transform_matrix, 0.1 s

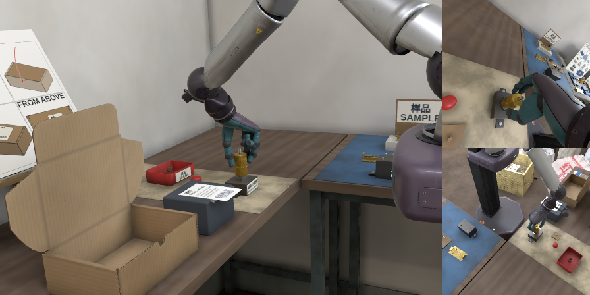R 557 -283 83, 0 0 -100, -42 -91 0, 35, tips 17 20 124, 24 71 125, 6 70 125, -10 42 57, -22 41 52. Base. Camera 94 828 431, 41 -88 -25, -91 -41 -6
matrix: 0.906 -0.424 -0.003 0.557 -0.424 -0.906 0.005 -0.283 -0.005 -0.003 -1.000 0.083; gripper: 0.035; thumb: 0.017 0.020 0.124; index: 0.024 0.071 0.125; middle: 0.006 0.070 0.125; ring: -0.010 0.042 0.057; little: -0.022 0.041 0.052
base: 0.000 0.000 0.000

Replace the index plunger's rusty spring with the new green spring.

matrix: 0.989 0.148 0.000 0.557 0.148 -0.989 -0.003 -0.283 0.000 0.003 -1.000 0.084; gripper: 0.038; thumb: 0.016 0.021 0.124; index: 0.024 0.073 0.125; middle: 0.006 0.074 0.125; ring: -0.010 0.041 0.062; little: -0.022 0.041 0.055
